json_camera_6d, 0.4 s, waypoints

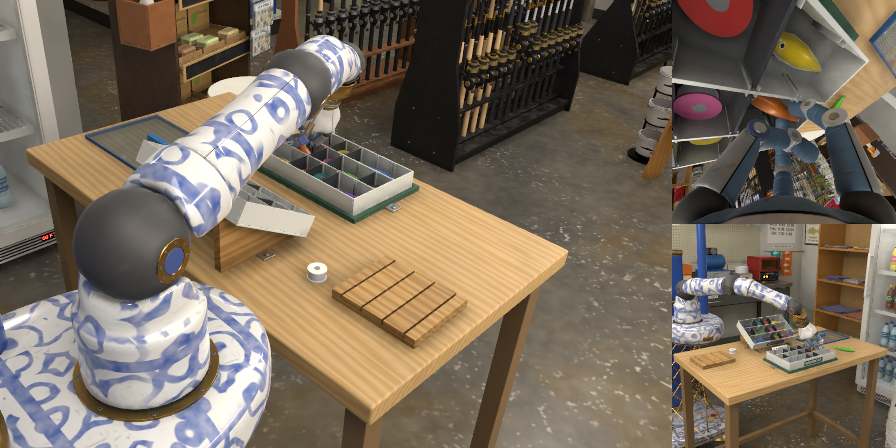R -71 -168 1394, -34 48 81, -59 -78 21, 20, tips 0 27 102, 12 7 146, -11 5 146. Base. Camera 647, 6 -84 -53
{"arm": {"position": [-0.071, -0.168, 1.394], "rotation": [-0.732, 0.404, -0.548, -0.590, -0.779, 0.213], "gripper": 0.020, "thumb": [0.000, 0.027, 0.102], "index": [0.012, 0.007, 0.146], "middle": [-0.011, 0.005, 0.146]}, "base": [0.000, 0.000, 0.000]}

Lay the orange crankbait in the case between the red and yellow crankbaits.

{"arm": {"position": [-0.071, -0.168, 1.394], "rotation": [-0.732, 0.404, -0.549, -0.590, -0.778, 0.214], "gripper": 0.017, "thumb": [0.000, 0.027, 0.101], "index": [0.012, 0.008, 0.146], "middle": [-0.010, 0.006, 0.145]}, "base": [0.000, 0.000, 0.000]}
